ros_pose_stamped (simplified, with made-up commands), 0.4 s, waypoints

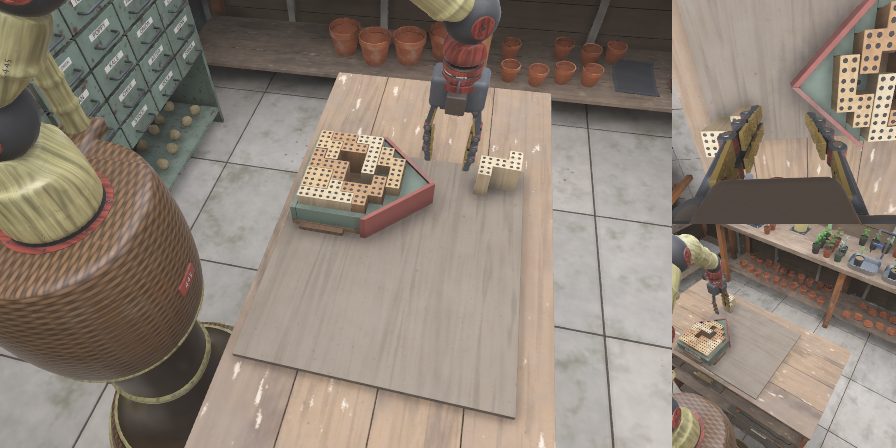R 663 283 978, 0 0 -100, -99 11 0, 60. Base. Camera 605 -425 1646, -15 60 -78, 98 16 -6
pose: {position: {x: 0.6628, y: 0.2832, z: 0.9776}, orientation: {x: 0.667, y: -0.745, z: 0.000, w: 0.003}}
gripper: {position: 0.0603}
base: {forward: 0.0000, left: 0.0000, turn_left: 0.000}

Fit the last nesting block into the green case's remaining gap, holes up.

pose: {position: {x: 0.7711, y: 0.3166, z: 0.9653}, orientation: {x: 0.653, y: -0.757, z: 0.001, w: 0.002}}
gripper: {position: 0.0948}
base: {forward: 0.0001, left: 0.0000, turn_left: 0.000}
